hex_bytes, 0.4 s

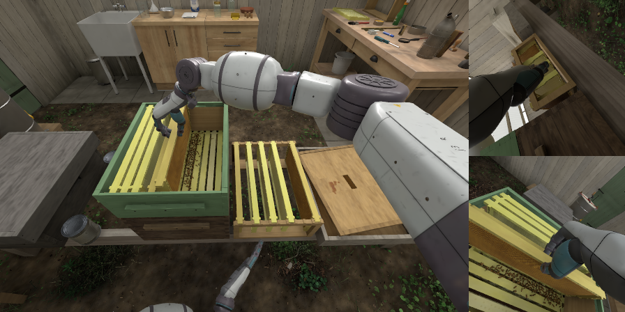R -230 475 536, 2 100 5, -100 2 -2, 19, tips 21 41 153, 29 79 154, 6 80 154. L -18 839 219, -33 3 94, -94 -7 -33, 35, tips 72 -128 92, 37 -177 120, 6 -190 126. Base. Head 0 49. Camera 1420, 0 75 66, 100 0 0

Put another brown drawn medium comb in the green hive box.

8108B585A800800800F7F800800800800800800800800800800800800800800800B56800800800800800800800800800800800800800800
